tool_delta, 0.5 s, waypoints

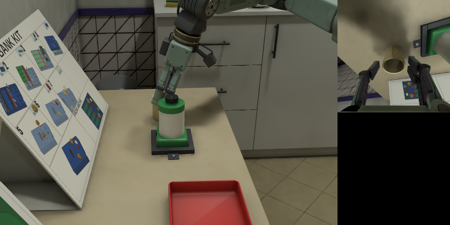R -10 407 916, -31 95 7, -23 0 -97, 70. Camera 474, 0 45 89, 100 1 0

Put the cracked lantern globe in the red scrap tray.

R505500515500500500500
